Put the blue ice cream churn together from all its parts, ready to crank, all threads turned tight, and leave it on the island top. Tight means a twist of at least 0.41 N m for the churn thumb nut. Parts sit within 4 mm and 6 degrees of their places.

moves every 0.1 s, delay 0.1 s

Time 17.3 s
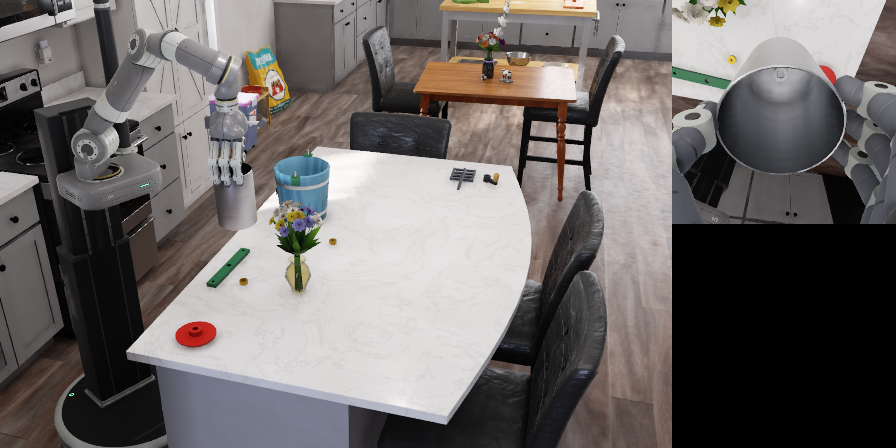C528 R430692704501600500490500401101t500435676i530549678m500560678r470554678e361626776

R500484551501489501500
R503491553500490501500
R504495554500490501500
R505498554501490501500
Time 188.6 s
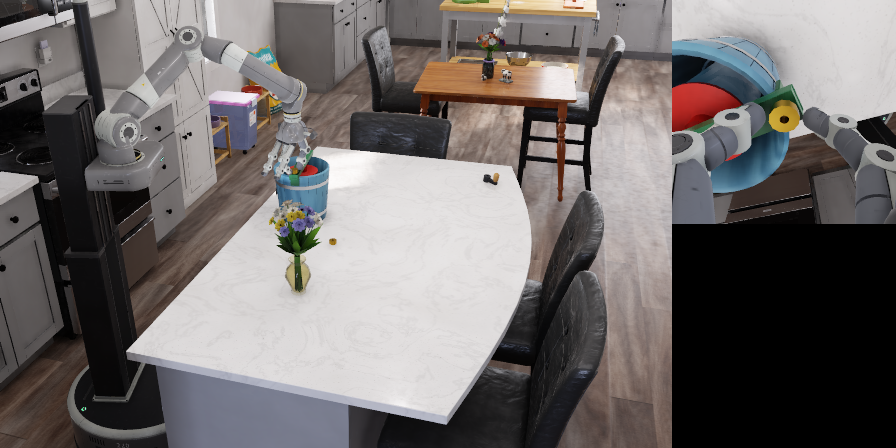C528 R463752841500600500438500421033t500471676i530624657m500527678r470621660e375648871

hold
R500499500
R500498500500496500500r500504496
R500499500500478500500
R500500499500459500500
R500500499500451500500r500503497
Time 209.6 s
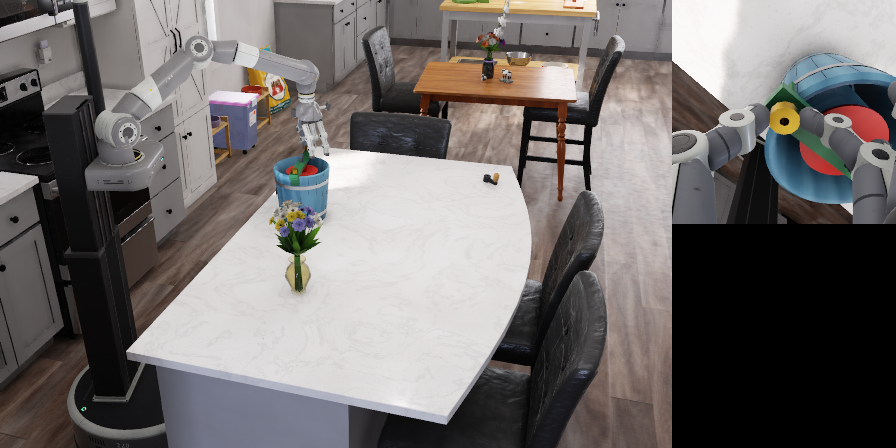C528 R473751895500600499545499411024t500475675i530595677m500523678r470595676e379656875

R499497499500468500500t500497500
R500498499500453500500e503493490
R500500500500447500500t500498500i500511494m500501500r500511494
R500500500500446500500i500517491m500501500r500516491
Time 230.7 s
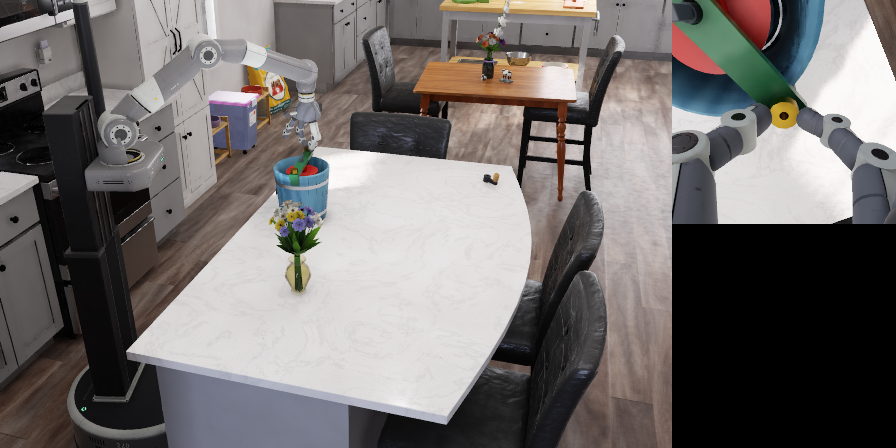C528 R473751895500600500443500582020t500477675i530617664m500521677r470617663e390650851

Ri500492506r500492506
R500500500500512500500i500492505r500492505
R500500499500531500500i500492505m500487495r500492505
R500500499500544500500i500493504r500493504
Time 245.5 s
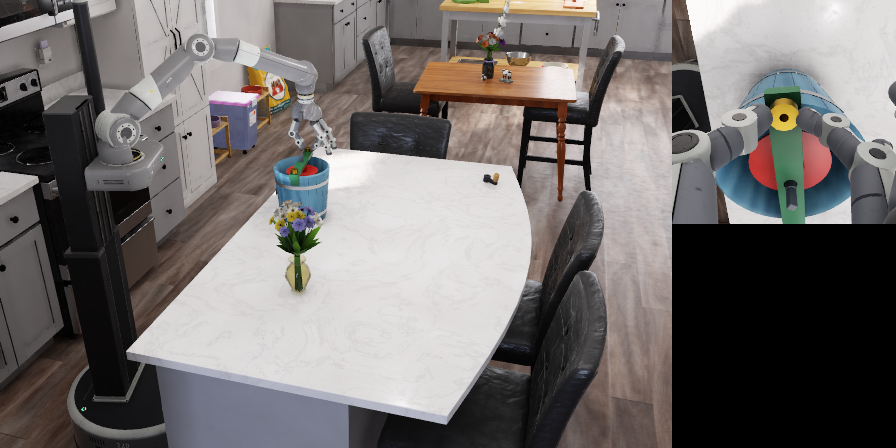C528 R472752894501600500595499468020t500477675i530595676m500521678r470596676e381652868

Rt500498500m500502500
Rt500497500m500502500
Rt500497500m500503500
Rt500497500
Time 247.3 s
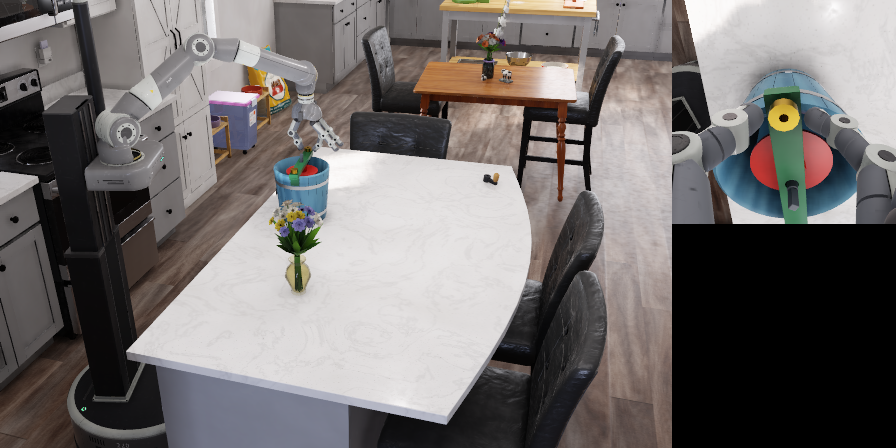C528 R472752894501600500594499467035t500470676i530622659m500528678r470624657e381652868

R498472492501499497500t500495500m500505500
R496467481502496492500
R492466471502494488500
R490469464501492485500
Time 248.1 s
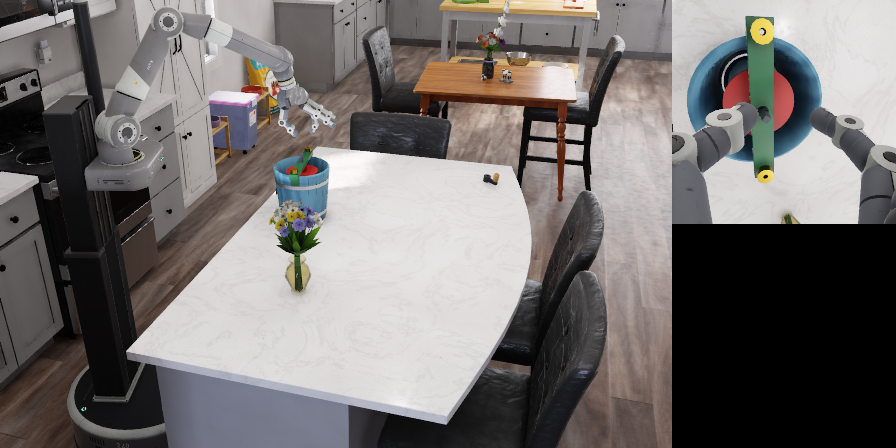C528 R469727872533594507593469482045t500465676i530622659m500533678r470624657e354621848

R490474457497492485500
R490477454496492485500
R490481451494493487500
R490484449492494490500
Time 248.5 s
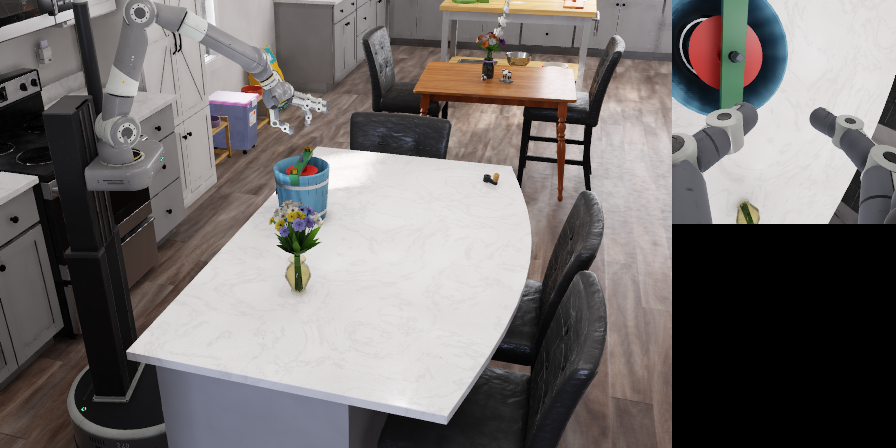C528 R465716852554584509584447495045t500465676i530622659m500533678r470624657e339612832

R491487450491494492500
R491490449490494494500
R491494448489494497500
R491497448488495499500
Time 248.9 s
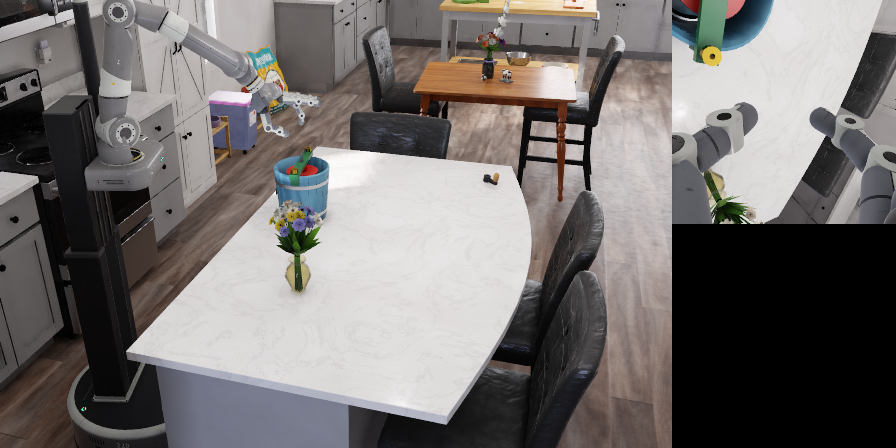C528 R461710830563578504577437511045t500465676i530622659m500533678r470624657e330610822

R491499448488495500500
R491500448487495500500
R491500448487496501500
R491500447487496502500
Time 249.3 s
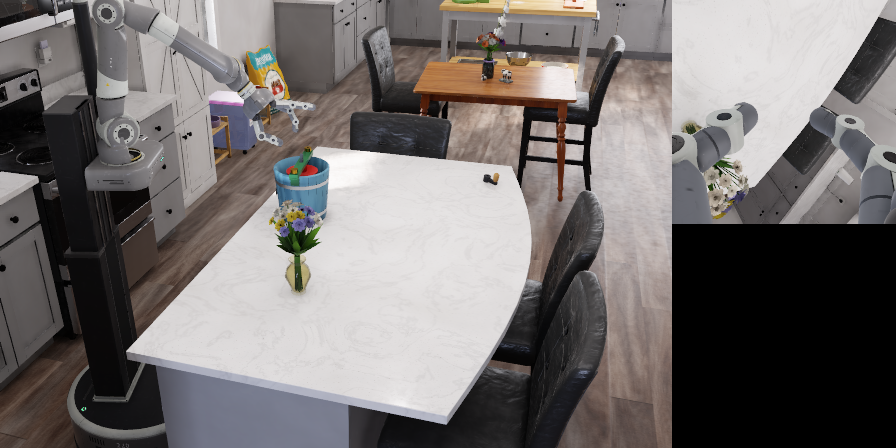C528 R457710807563577495575440529045t500465676i530622659m500533678r470624657e327609818

R491501447487496502500
R491501447488496502500
R491500448488496502500
R491500448488496502500
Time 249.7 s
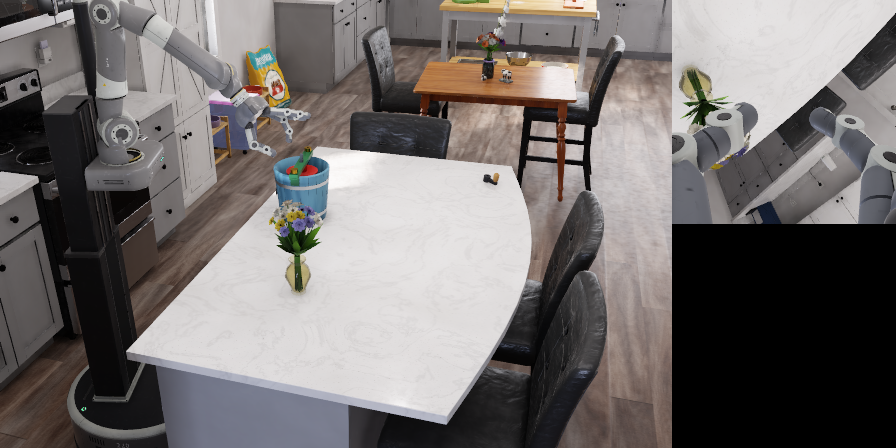C528 R454710783562577485574449544045t500465676i530622659m500533678r470624657e327609816

R491500448488495502500
R491500447487495503500
R492501448488496503500
R492501451489496503500
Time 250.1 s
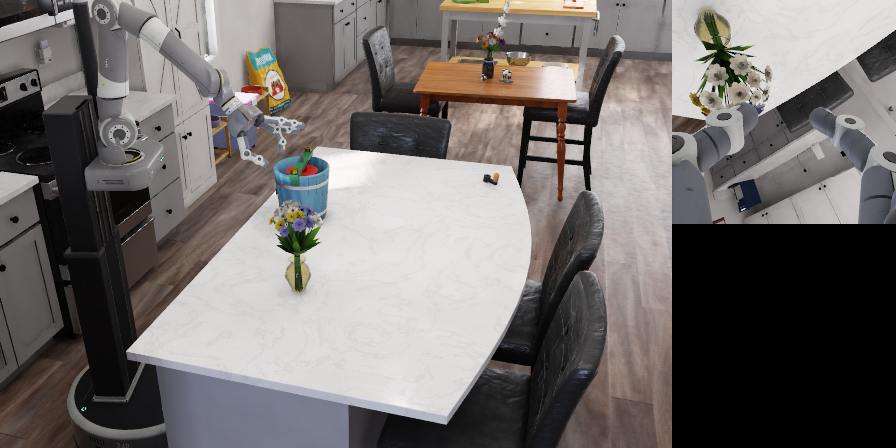C528 R450710760561575475571461558045t500465676i530622659m500533678r470624657e331610816

R493501459490496503500
R494500469492497502500
R496500482495499501500
R499500493
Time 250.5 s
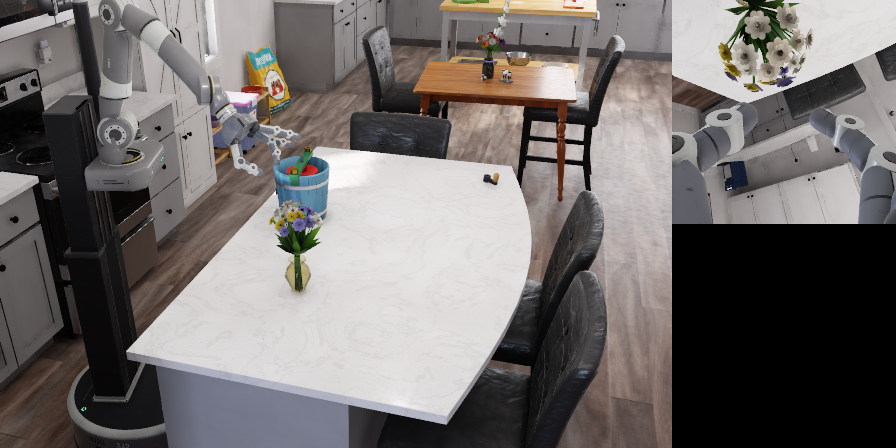C528 R447710743560574469569472566045t500465676i530622659m500533678r470624657e335611814

hold
hold
hold
hold
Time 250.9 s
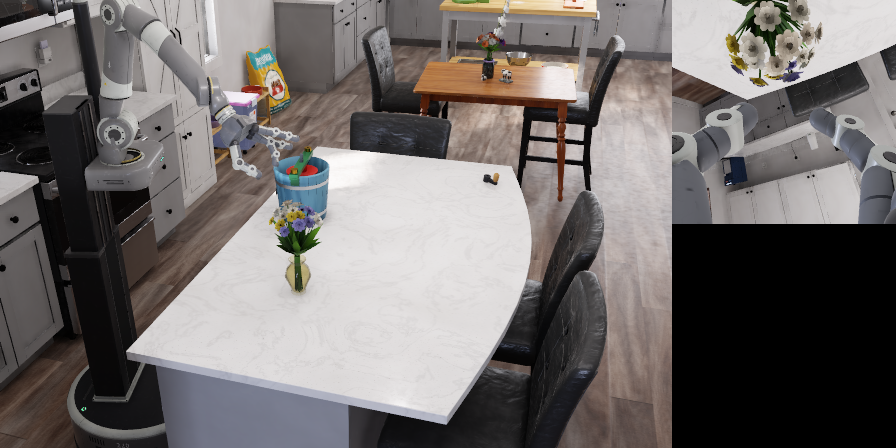C528 R447710743560573468570472566045t500465676i530622659m500533678r470624657e335611814

hold
R500500500 B500500503
B500500510
B500500518
B500500524
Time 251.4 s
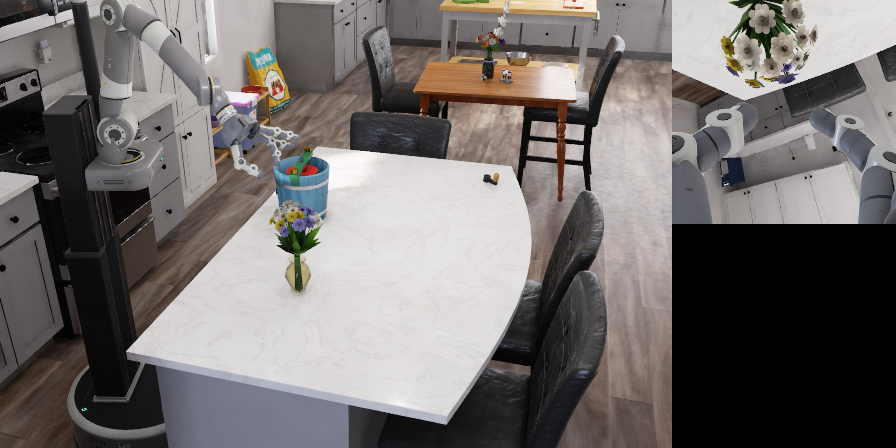C528 R449710747561573470568472568045t500465676i530622659m500533678r470624657e336611815

R500500501 B500500530
B500500537
B500500543
R500500501 B500500549
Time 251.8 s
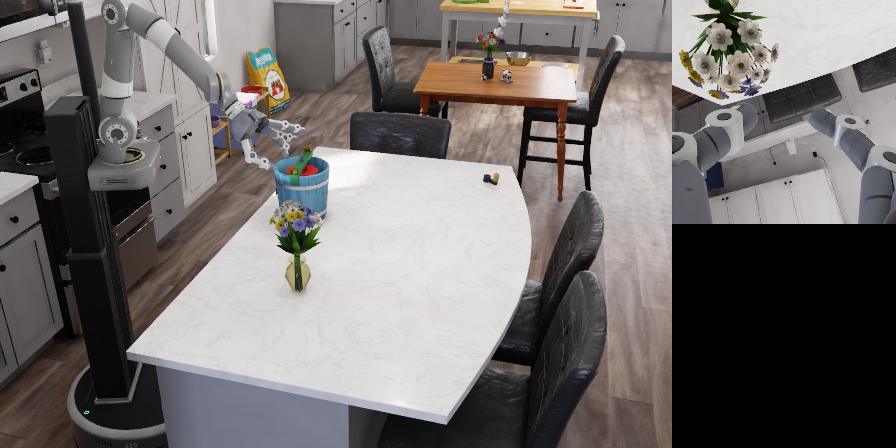C528 R456710763564573476560472575045t500465676i530622659m500533678r470624657e336611819

B500500555
R500500501500499500500 B500500560
B500500564
B500500568
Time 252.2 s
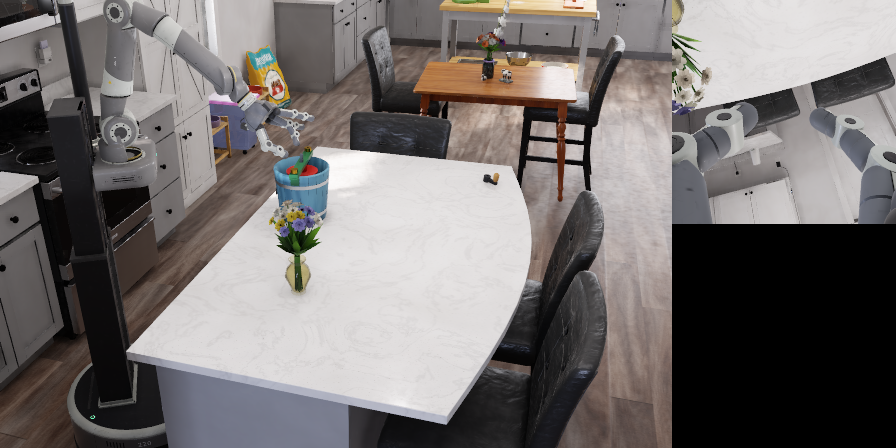C528 R464710792567573489545472585045t500465676i530622659m500533678r470624657e335611825

B500500572
B500500575
B500500578
R500499500 B500500580
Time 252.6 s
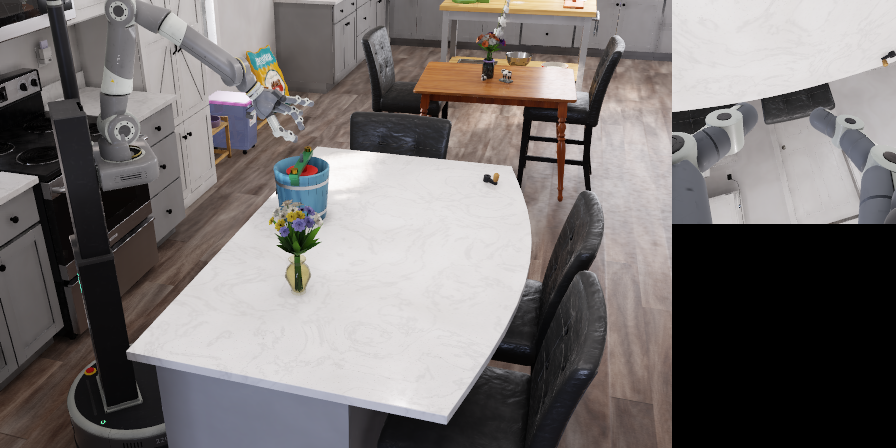C528 R466710830568573504524472593045t500465676i530622659m500533678r470624657e333611832

B500500582
B500500583
B500500584
B500500583
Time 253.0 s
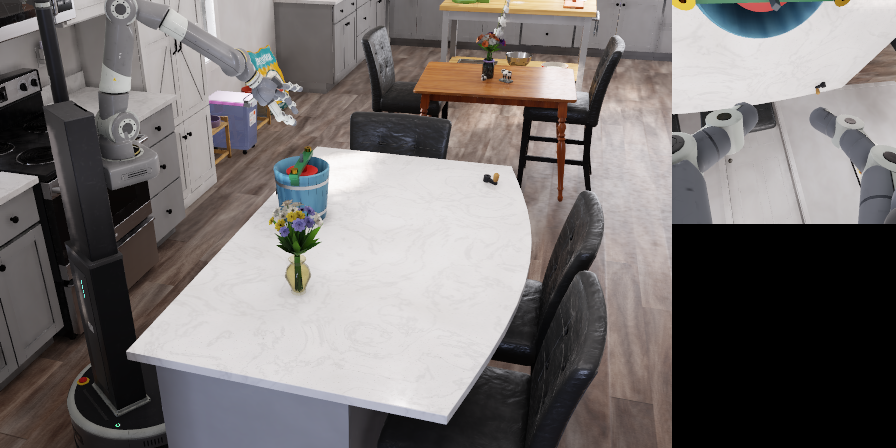C528 R458710871564573521500472596045t500465676i530622659m500533678r470624657e329611840

B500500583
B500500581
B500500579
B500500577
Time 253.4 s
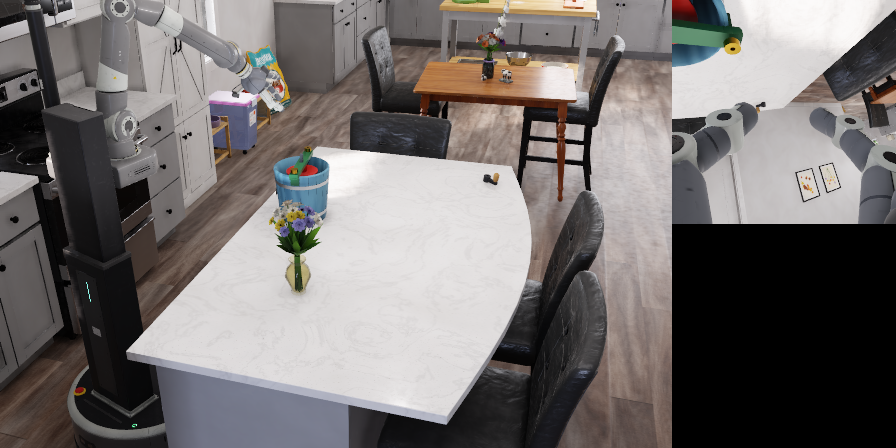C528 R441710908557573536476472593045t500465676i530622659m500533678r470624657e323611846

B500500574
B500500570
R500500500 B500500566
B500500562
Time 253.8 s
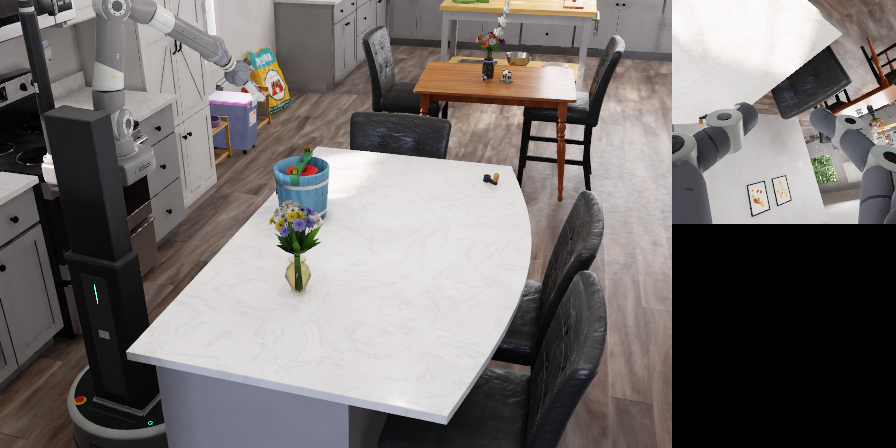C528 R418710936548573548457472586045t500465676i530622659m500533678r470624657e317611850

B500500557
B500500551
R500500499 B500500546
B500500540
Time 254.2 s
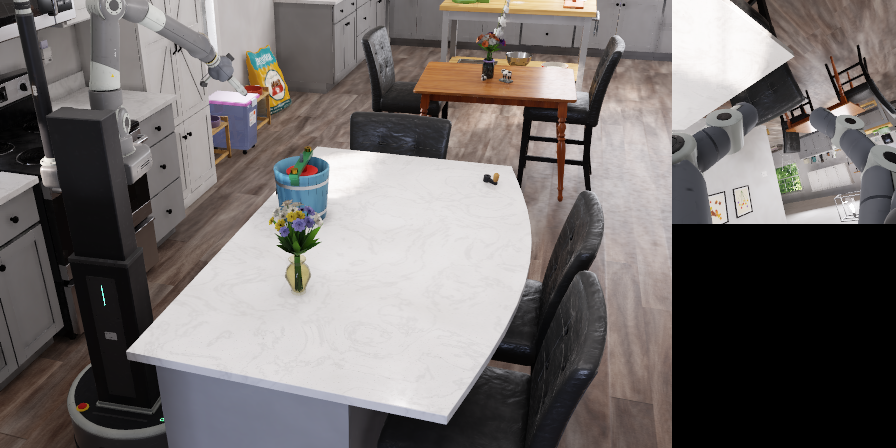C528 R398710953540573555443472578045t500465676i530622659m500533678r470624657e312611852

B500500533
R501500500 B500500526
B500500520
R501500499 B500500513
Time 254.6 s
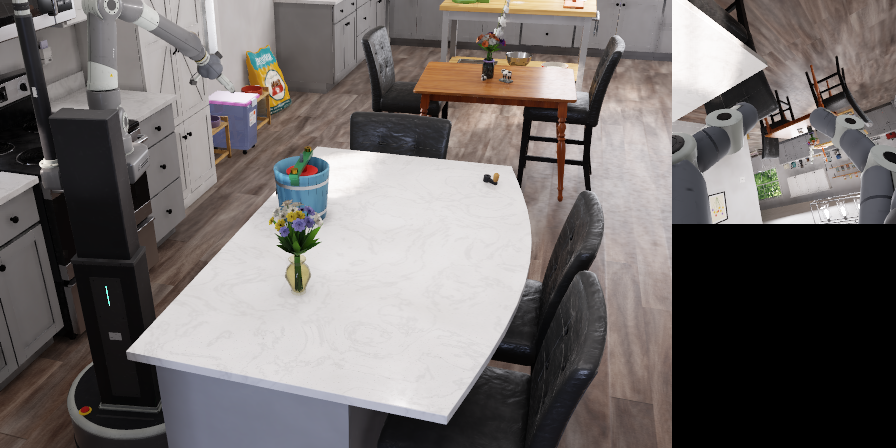C528 R387710961535573558437472572045t500465676i530622659m500533678r470624657e309611853

B500500506
R501499499500501500500 B501500501
B505500499
B509500499
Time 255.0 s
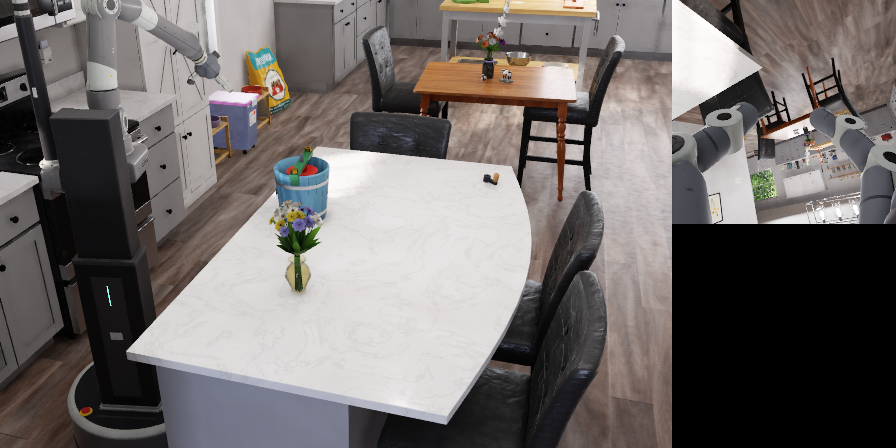C528 R386710962535573558437472572045t500465676i530622659m500533678r470624657e309611853

B514500498
B518500497
B523500496
B527500496
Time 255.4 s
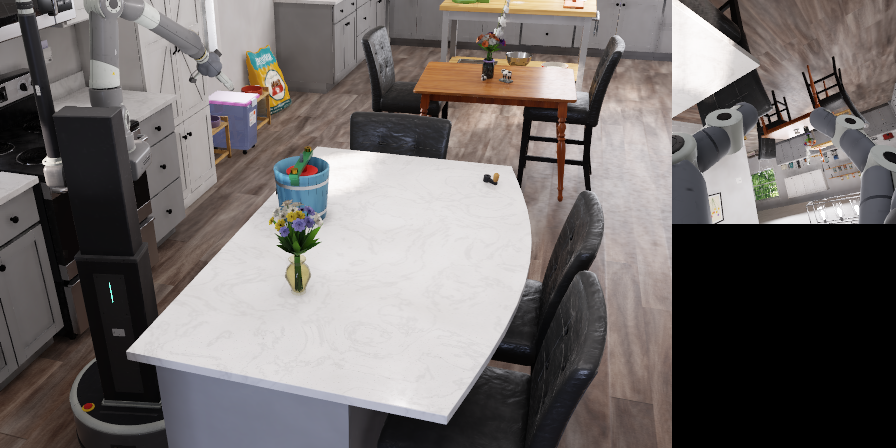C528 R387710969535573558437472573045t500465676i530622659m500533678r470624657e310611861

B531500495
B535500495
B539500494
B542500494
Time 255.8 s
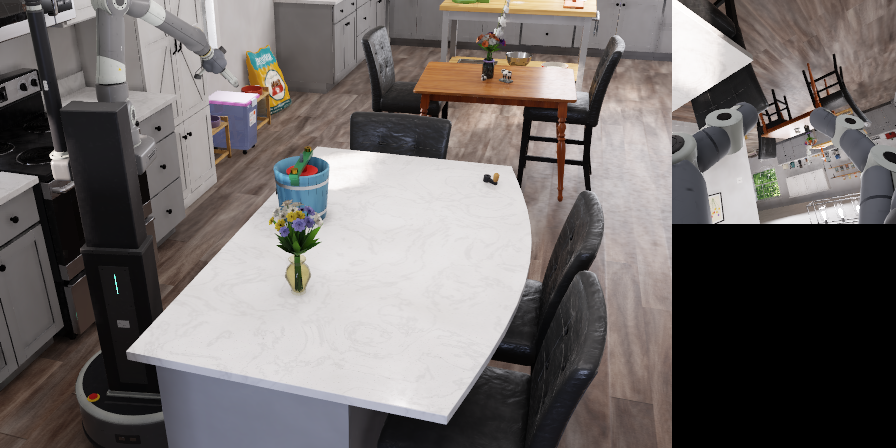C528 R391710983536573558438472574045t500465676i530622659m500533678r470624657e312611876

B546500493
B550500493
B553500492
B556500492
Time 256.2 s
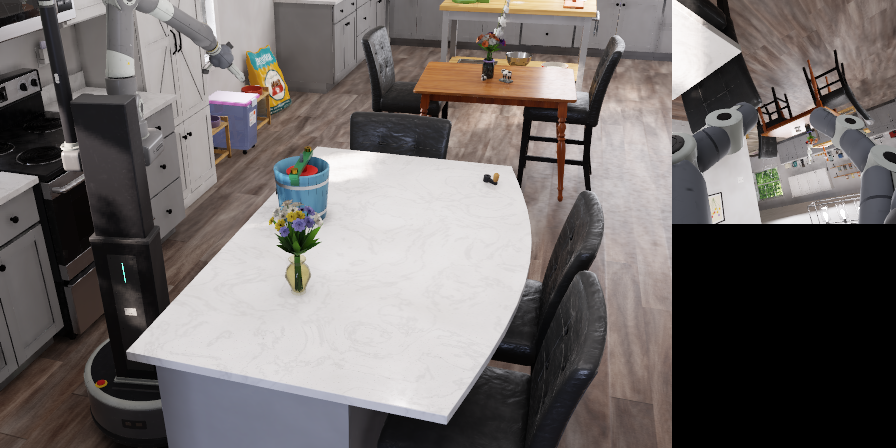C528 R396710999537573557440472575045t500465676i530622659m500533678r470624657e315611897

B559500492
B561500491
B564499490
B566499490
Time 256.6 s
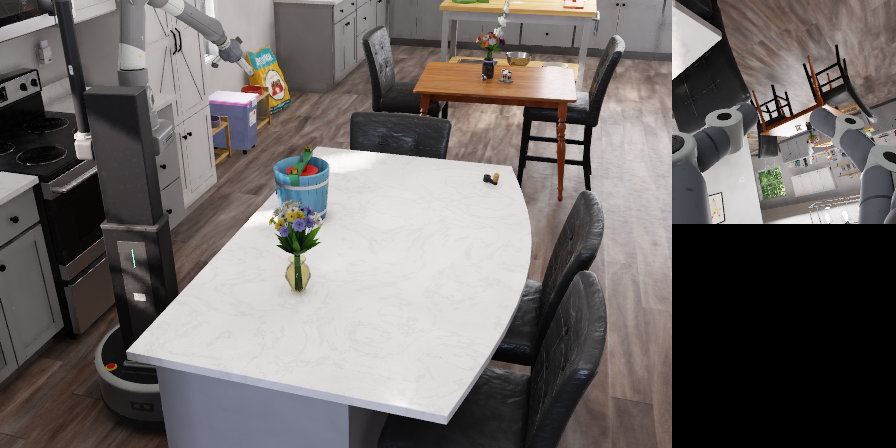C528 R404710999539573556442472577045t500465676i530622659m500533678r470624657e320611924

B568499492
B570500492
B571499491
B572499490
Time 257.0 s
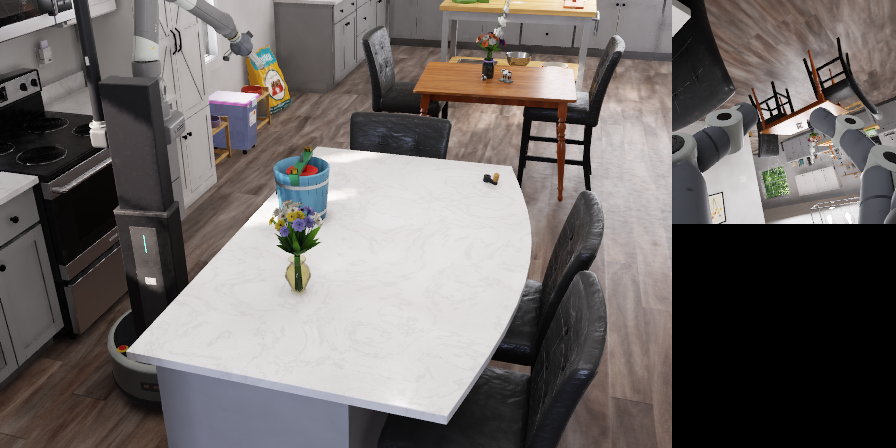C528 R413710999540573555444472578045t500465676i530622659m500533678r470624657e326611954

B573499491
B574499491
B574499490
B575499491
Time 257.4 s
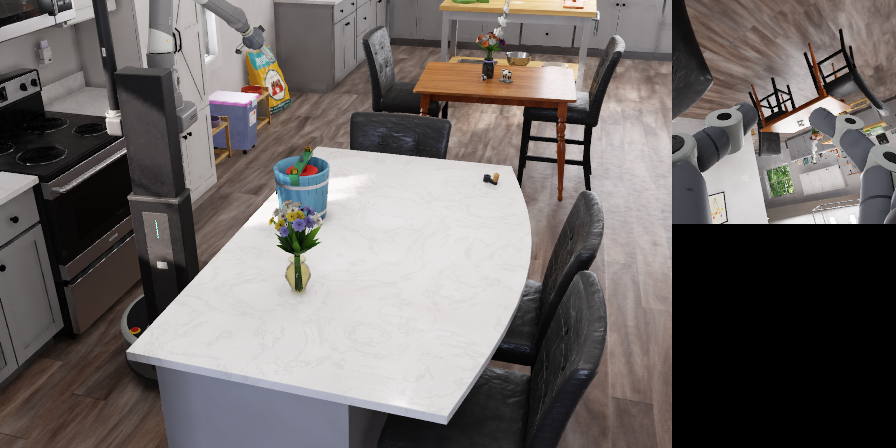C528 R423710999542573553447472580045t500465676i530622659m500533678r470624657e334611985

B575500491
B574500491
B573499489
B572499489
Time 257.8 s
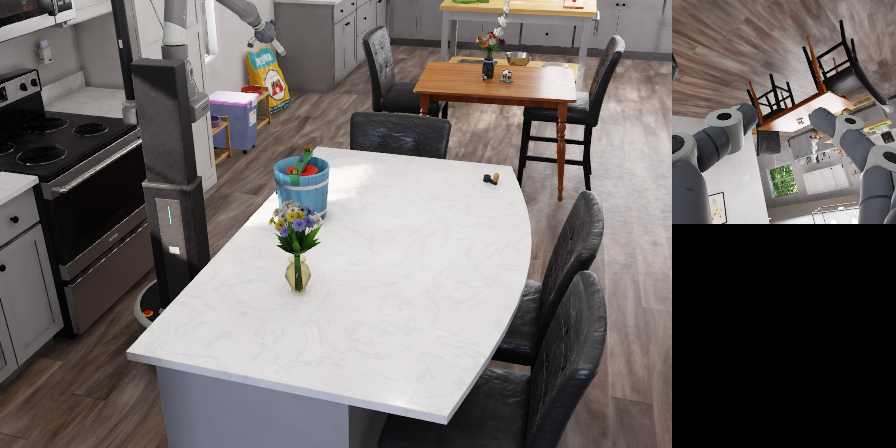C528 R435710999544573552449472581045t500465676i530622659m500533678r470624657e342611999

B571499491
B570499492
B568499491
B566500492
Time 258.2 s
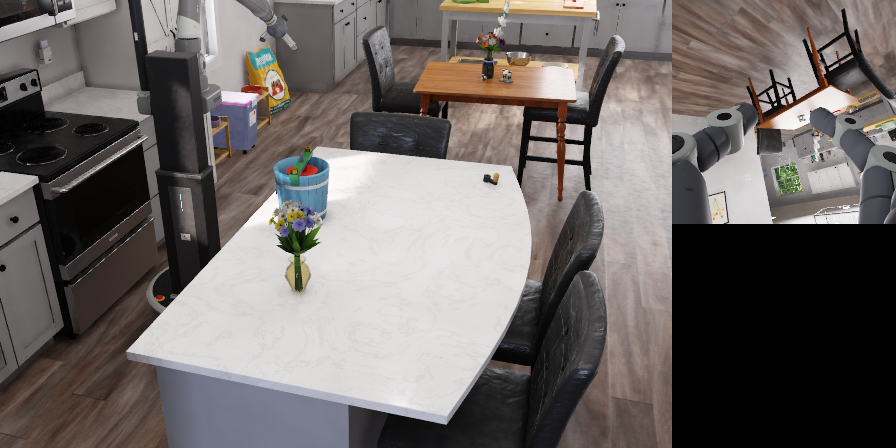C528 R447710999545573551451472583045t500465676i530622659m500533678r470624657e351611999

B564500492
B562500491
B559499491
B556499492
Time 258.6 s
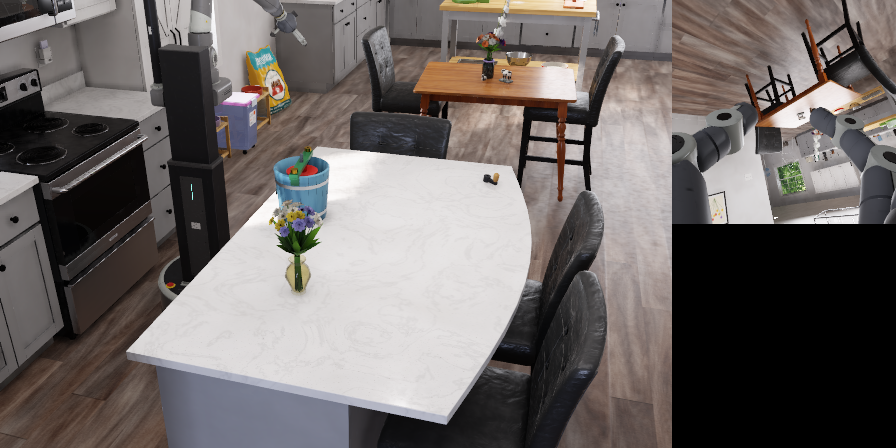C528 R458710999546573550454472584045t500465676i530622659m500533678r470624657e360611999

B553500494
B549500495
B546500493
B543500493
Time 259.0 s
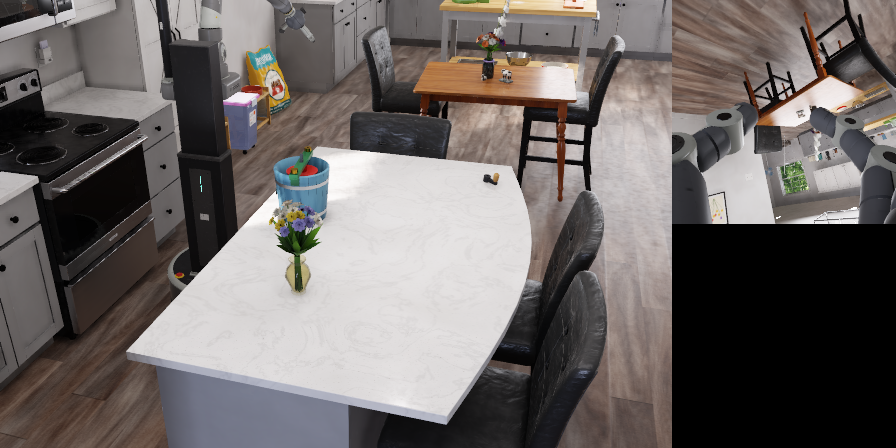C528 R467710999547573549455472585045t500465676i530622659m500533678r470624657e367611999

B539500494
B535500495
B531500496
B527500496
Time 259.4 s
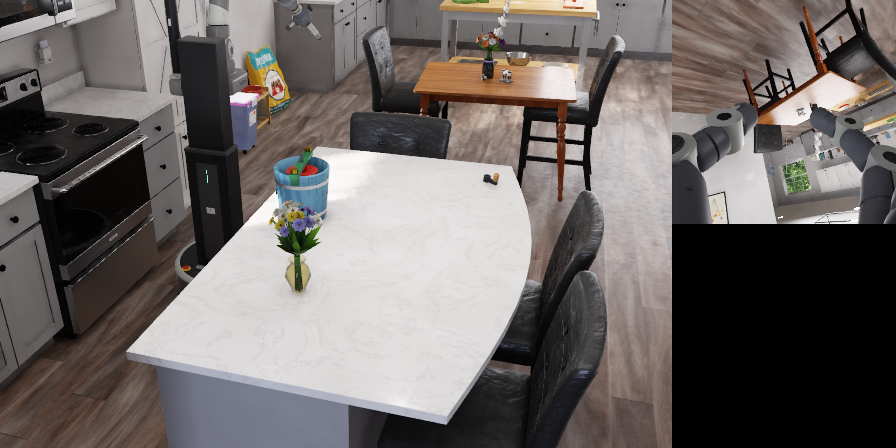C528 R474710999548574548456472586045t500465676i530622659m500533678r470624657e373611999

B523500496
B519500497
B514500498
B509500499
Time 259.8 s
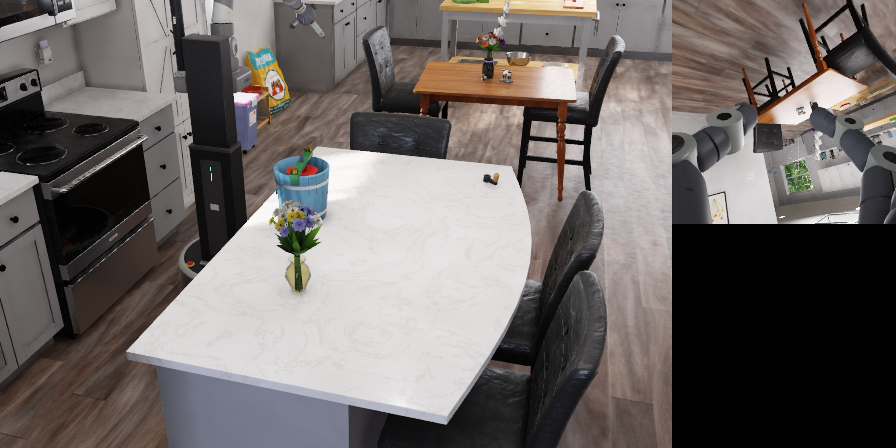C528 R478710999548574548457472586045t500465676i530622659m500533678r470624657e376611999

B505500500
B503500500
B504500497
B509500493
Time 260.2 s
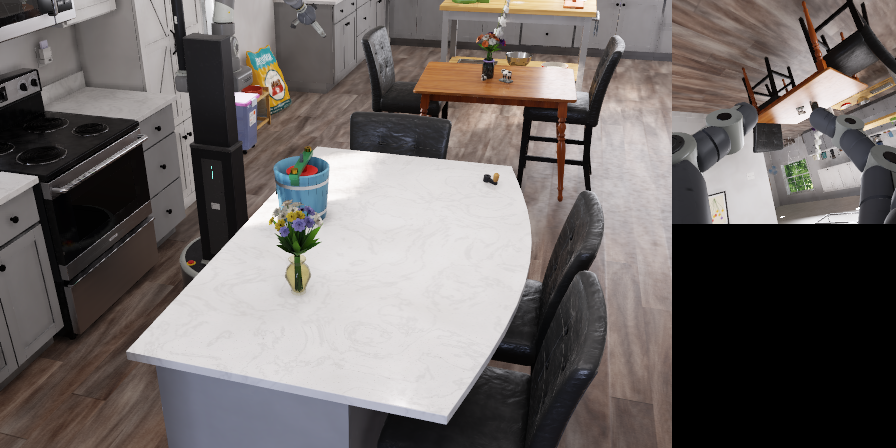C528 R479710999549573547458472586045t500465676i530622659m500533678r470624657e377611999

B515500489
B520500486
B524499482
B529499478
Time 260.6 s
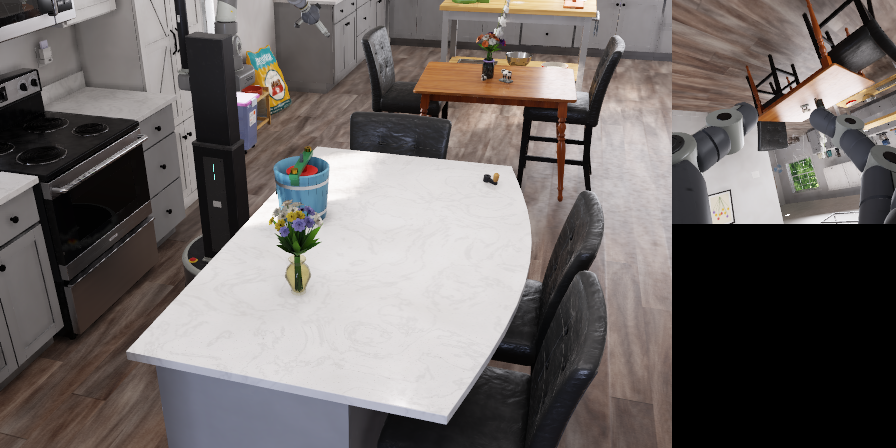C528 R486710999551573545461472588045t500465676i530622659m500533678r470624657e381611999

B535499476
R501501501 B539499473
B543499469
B547498466
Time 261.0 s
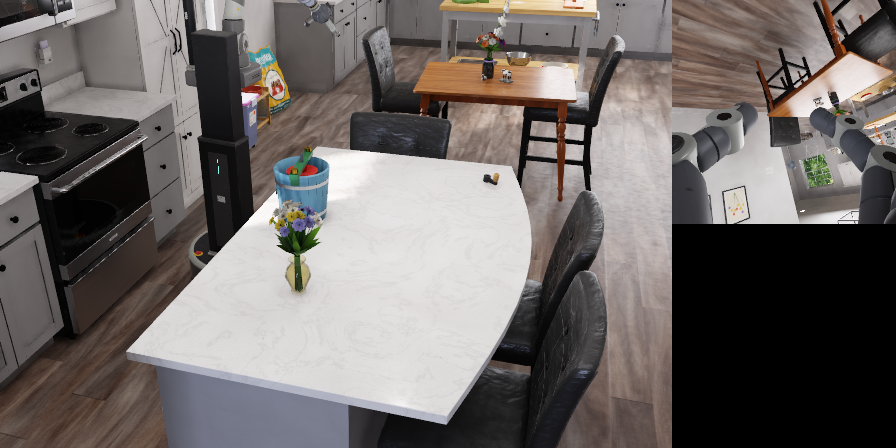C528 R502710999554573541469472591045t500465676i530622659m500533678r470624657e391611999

B551498463
B555498462
B558498460
R501500500 B561497456
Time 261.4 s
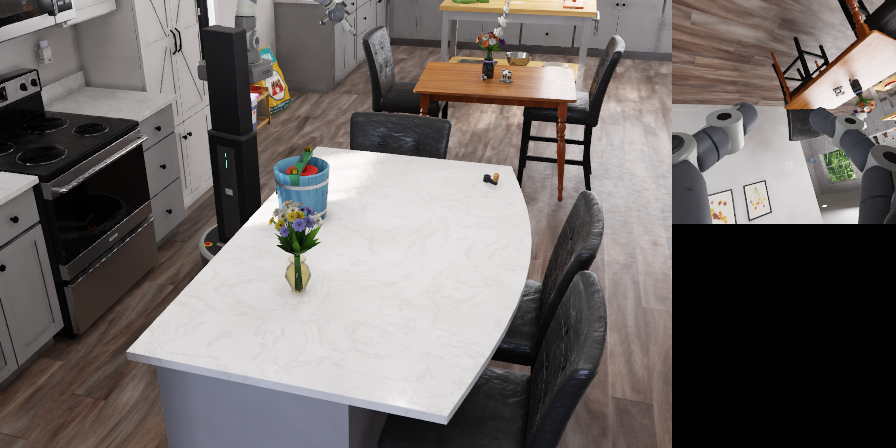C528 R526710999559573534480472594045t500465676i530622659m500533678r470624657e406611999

R501500499 B564497454
B567497454
B569497452
B570497450
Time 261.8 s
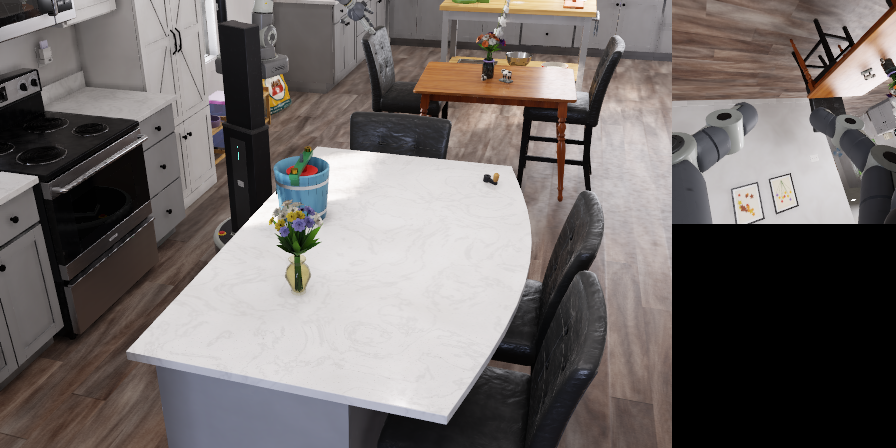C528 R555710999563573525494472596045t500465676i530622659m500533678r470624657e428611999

B571496449
B572496448
B573496449
B574496449
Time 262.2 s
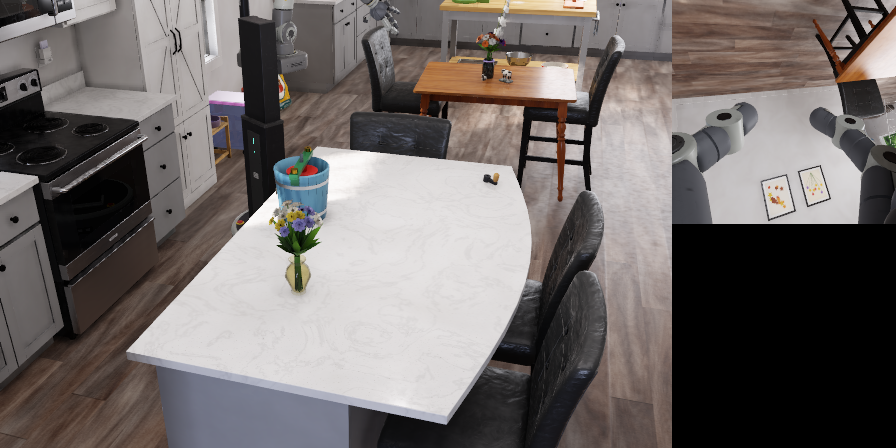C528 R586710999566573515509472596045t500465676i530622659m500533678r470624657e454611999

B574496448
B573496449
B572496449
B571496450
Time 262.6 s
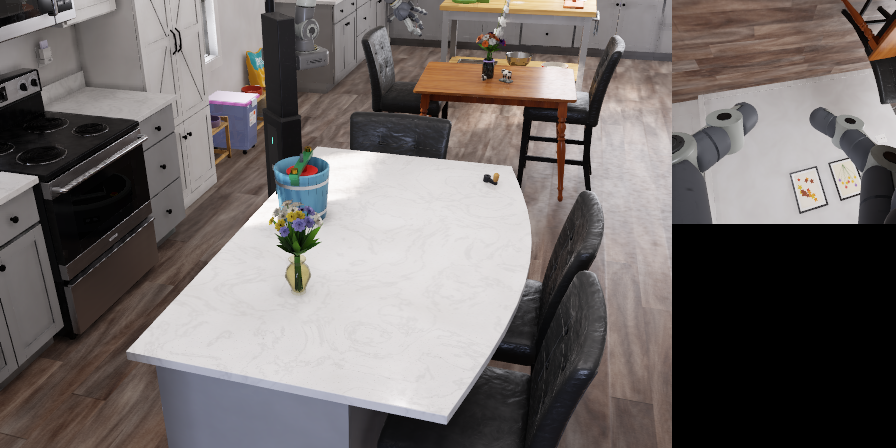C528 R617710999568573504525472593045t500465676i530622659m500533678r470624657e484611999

B570497452
B567497454
B565497453
B563497454
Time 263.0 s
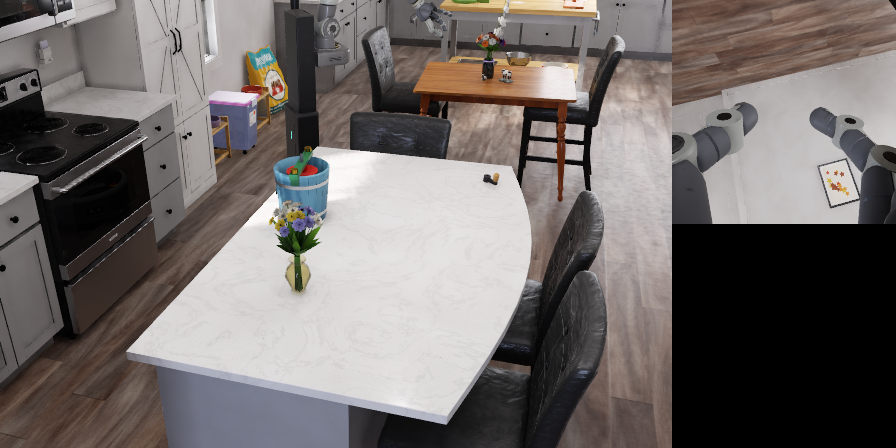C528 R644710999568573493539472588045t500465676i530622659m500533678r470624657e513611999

B560497458
B557497460
B553497463
B550498467
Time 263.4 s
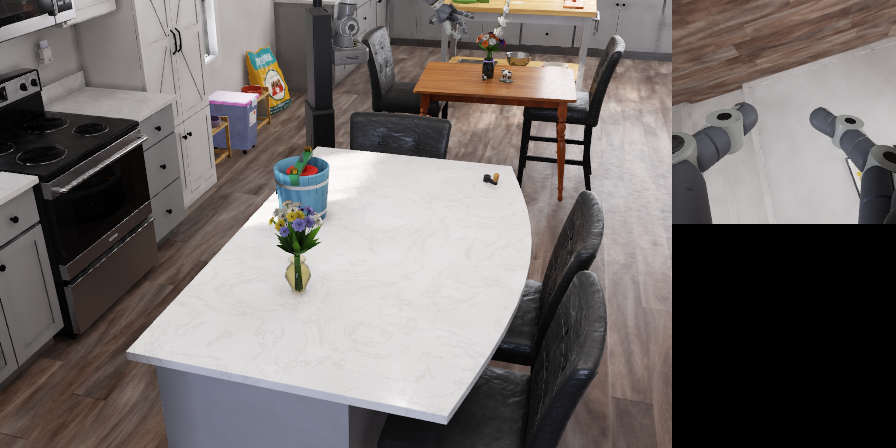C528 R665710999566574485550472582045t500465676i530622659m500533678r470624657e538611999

B546498471
B541498473
B536499476
B532499481
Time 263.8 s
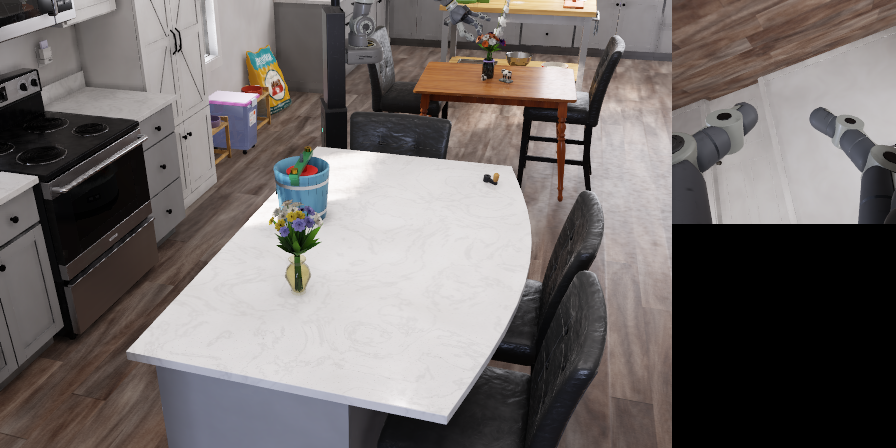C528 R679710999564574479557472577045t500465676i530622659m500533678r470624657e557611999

R499499501 B528499483
B523499486
R500500501 B518499491
B513499494
